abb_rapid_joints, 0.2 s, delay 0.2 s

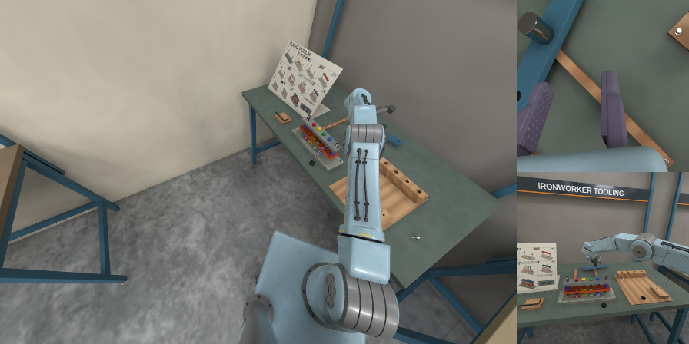R joints -8 74 -16 36 -56 79 -107, 807 -86 111, 16 -70 -69, -98 -21 -1, 48. Torso joints 581. Camera 5 210 700, 51 20 -84, 36 -93 0
MoveAbsJ [-8.2,74.0,-15.5,36.2,-56.3,79.2,-107.2], vmax, fine, tool0;
g_MoveTo 47.7;
Set_torso [581.4];

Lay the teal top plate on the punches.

MoveAbsJ [-2.3,76.1,-15.5,39.6,-62.2,40.8,-102.1], vmax, fine, tool0;
